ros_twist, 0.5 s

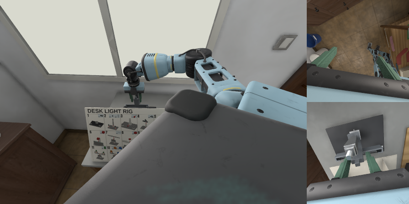R 501 -381 974, 1 -1 -100, -76 -65 0, 42. L 347 478 1215, 0 0 -100, 0 -100 0, 110. Base. Head -49 43. Camera 77 -62 1440, 48 -55 -68, -75 -66 0

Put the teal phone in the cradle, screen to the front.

right_twist: {linear: {x: 0.001, y: 0.000, z: 0.168}, angular: {x: 0.00, y: 0.00, z: 0.00}}
right_gripper: {position: 0.042}
left_twist: {linear: {x: 0.000, y: 0.000, z: 0.000}, angular: {x: 0.00, y: 0.00, z: 0.00}}
left_gripper: {position: 0.110}
cmd_vel: {linear: {x: 0.000, y: 0.000}, angular: {z: 0.000}}
head: {pan: 0.00, tilt: 0.00}
